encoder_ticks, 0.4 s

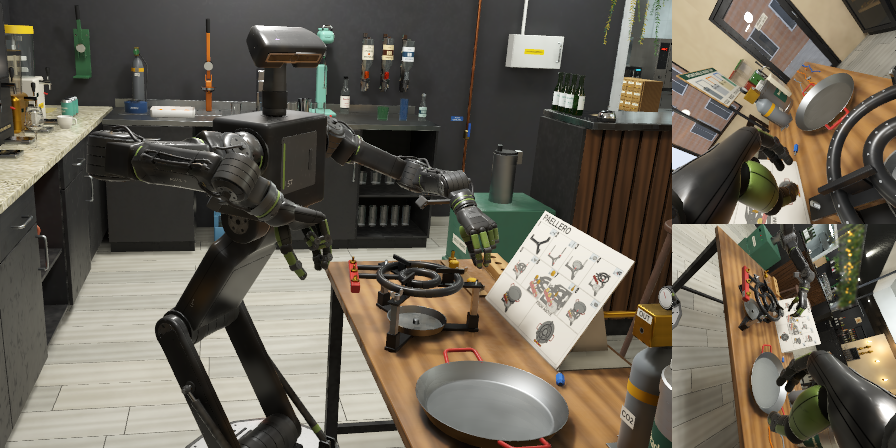R joints 37 101 -36 99 140 -63 -96, 404 -432 316, 42 2 -91, 16 98 10, 34, tips 15 22 124, 24 72 126, 6 71 125, -10 41 66, -21 39 60. L joints 55 47 -59 106 55 -47 2, 551 128 196, 33 -7 -94, -62 74 -27, 23, tips 15 -28 124, 24 -66 126, 7 -66 125, -10 -40 66, -22 -39 59. Torso joints 458. Base. Camera 985 -1409 734, -46 84 -28, 87 49 5
2471,3198,1639,3173,3646,1332,959,34,15,22,124,24,72,126,6,71,125,-10,41,66,-21,39,60,2672,2587,1380,3253,2679,1512,2069,23,15,-28,124,24,-66,126,7,-66,125,-10,-40,66,-22,-39,59,458,0,0,2048

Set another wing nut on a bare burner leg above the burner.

2470,3198,1639,3172,3646,1332,959,35,16,21,124,24,72,126,7,72,126,-10,41,66,-21,39,60,2623,2764,1389,3237,2856,1627,1831,24,15,-28,125,24,-66,126,7,-66,125,-10,-40,66,-22,-39,59,458,0,0,2048
